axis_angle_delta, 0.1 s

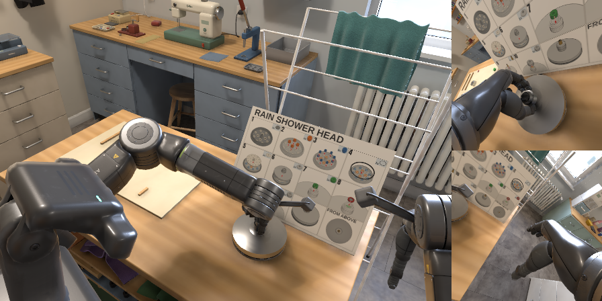R 557 -277 254, 0 0 -100, 97 24 0, 96, tips 15 -12 123, 21 106 124, 4 106 125, -13 107 122, -28 104 102. L 569 47 61, 0 0 -100, -72 -69 0, 32, tips 15 -22 124, 24 -69 126, 6 -69 126, -10 -40 66, -21 -39 60. Base. Camera 61 -323 748, 57 58 -58, 73 -68 3

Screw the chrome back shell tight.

right position: 0.0 0.0 0.0; rotation: -0.98 -0.17 0.08 0.1
left position: 0.0 -0.1 -0.1; rotation: 0.01 0.01 -1.00 9.5; gripper: 1.6; thumb: 0.0 -0.4 -0.1; index: -0.1 0.3 -0.1; middle: 0.0 0.3 -0.2; ring: 0.0 0.0 -0.1; little: 0.0 0.0 0.0
base: 0.0 0.0 0.0
